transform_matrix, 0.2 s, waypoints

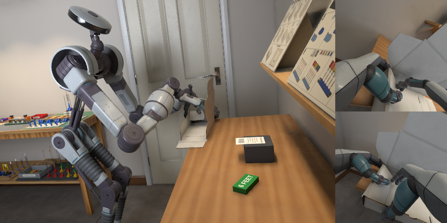R 633 115 57, 1 18 -98, 100 -9 -1, 100, tips 21 -2 153, 30 118 155, 6 118 155. L 695 166 61, 7 -92 -38, -96 -15 21, 80, tips 31 -13 154, 30 -111 155, 6 -115 154. Base. Camera 872 -1488 495, -24 94 -23, 97 22 -13
right matrix: 0.091 0.996 0.010 0.633 0.980 -0.091 0.177 0.115 0.177 -0.007 -0.984 0.057; gripper: 0.100; thumb: 0.021 -0.002 0.153; index: 0.030 0.118 0.155; middle: 0.006 0.118 0.155
left matrix: 0.254 -0.965 0.065 0.695 -0.351 -0.155 -0.924 0.166 0.901 0.212 -0.378 0.061; gripper: 0.080; thumb: 0.031 -0.013 0.154; index: 0.030 -0.111 0.155; middle: 0.006 -0.115 0.154
base: 0.000 0.000 0.000

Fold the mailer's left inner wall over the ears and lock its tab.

right matrix: 0.018 0.987 -0.157 0.629 0.961 0.027 0.276 0.135 0.277 -0.156 -0.948 0.042; gripper: 0.083; thumb: 0.024 0.004 0.154; index: 0.029 0.117 0.155; middle: 0.006 0.119 0.155
left matrix: 0.241 -0.969 0.059 0.692 -0.342 -0.141 -0.929 0.165 0.908 0.204 -0.365 0.052; gripper: 0.077; thumb: 0.022 -0.013 0.153; index: 0.030 -0.109 0.155; middle: 0.006 -0.110 0.154
